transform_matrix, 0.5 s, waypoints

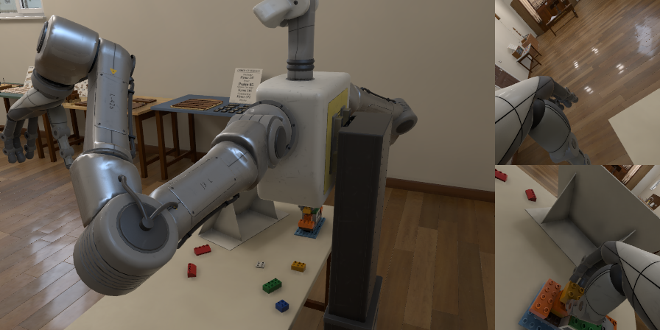R 187 -610 122, 0 1 -100, 100 1 0, 26, tips 15 29 134, 26 71 135, 7 71 135, -11 47 60. L 402 449 667, 0 0 -100, -100 0 0, 104, tips 9 10 133, 25 -112 135, 6 -113 135, -11 -113 131. Base. Camera -241 974 917, 38 -86 -34, -92 -40 -2
right matrix: -0.010 1.000 0.002 0.187 1.000 0.010 0.007 -0.610 0.007 0.002 -1.000 0.122; gripper: 0.026; thumb: 0.015 0.029 0.134; index: 0.026 0.071 0.135; middle: 0.007 0.071 0.135; ring: -0.011 0.047 0.060
left matrix: 0.000 -1.000 0.002 0.402 -1.000 0.000 -0.001 0.449 0.001 -0.002 -1.000 0.667; gripper: 0.104; thumb: 0.009 0.010 0.133; index: 0.025 -0.112 0.135; middle: 0.006 -0.113 0.135; ring: -0.011 -0.113 0.131
base: 0.000 0.000 0.000

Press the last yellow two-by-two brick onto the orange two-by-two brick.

right matrix: 0.001 1.000 0.009 0.183 1.000 -0.001 0.004 -0.612 0.004 0.009 -1.000 0.112; gripper: 0.010; thumb: 0.018 0.056 0.125; index: 0.024 0.056 0.131; middle: 0.006 0.058 0.130; ring: -0.011 0.046 0.061
left matrix: 0.000 -1.000 0.002 0.401 -1.000 0.000 -0.001 0.449 0.001 -0.002 -1.000 0.667
